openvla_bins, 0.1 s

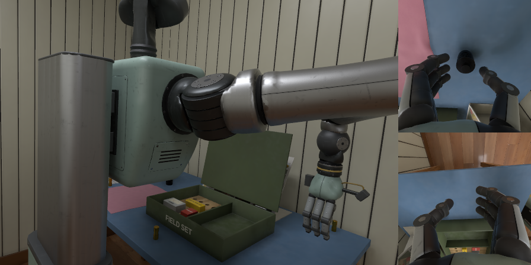R 331 254 690, -7 99 12, -71 4 -70, 43, tips 0 -31 145, 23 30 146, 0 30 147, -23 30 147. L -166 238 1457, -6 99 11, 71 -3 70, 57, tips 0 39 145, 23 -37 146, 0 -37 146, -23 -36 146. Base. Camera 1266, 7 -99 -11

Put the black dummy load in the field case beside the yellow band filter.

128 128 128 128 128 128 88 128 128 128 128 128 128 128 128 128 128 128 128 128 133 129 128 128 128 117 128 128 128 128 128 128 128 128 128 128 128 128 128 128 128
